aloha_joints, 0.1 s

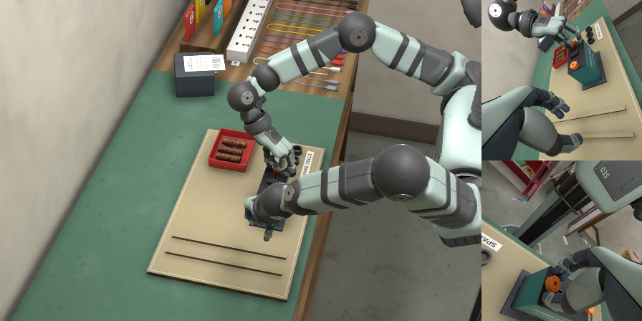R joints 119 -2 22 67 -23 -84 -123, 479 -44 963, 1 1 -100, -95 30 -1, 28, tips 13 19 104, 20 60 106, 5 59 105, -9 34 55. L joints 154 31 5 118 -5 -19 -67, 466 192 998, 1 0 -100, -56 83 0, 34, tips 13 -16 104, 20 -63 105, 5 -63 105, -8 -34 55. Torso joints 721. Base. Camera 265 1357 2236, 16 -73 -66, -97 -23 2
[2.680, 0.535, 0.087, 2.057, -0.090, -0.340, -1.174, 0.42, 0.013, -0.016, 0.104, 0.020, -0.063, 0.105, 0.005, -0.063, 0.105, -0.008, -0.034, 0.055, 2.076, -0.036, 0.387, 1.161, -0.401, -1.463, -2.139, 0.35, 0.013, 0.019, 0.104, 0.020, 0.060, 0.106, 0.005, 0.059, 0.105, -0.009, 0.034, 0.055, 0.721, 0.000, 0.000, 0.000]

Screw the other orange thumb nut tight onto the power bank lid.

[2.680, 0.536, 0.087, 2.057, -0.090, -0.339, -1.175, 0.42, 0.012, -0.016, 0.104, 0.020, -0.062, 0.105, 0.005, -0.063, 0.105, -0.008, -0.034, 0.054, 2.046, -0.188, 0.281, 1.031, -0.556, -1.649, -2.373, 0.34, 0.012, 0.020, 0.104, 0.020, 0.060, 0.106, 0.005, 0.060, 0.105, -0.009, 0.034, 0.055, 0.721, 0.000, 0.000, 0.000]
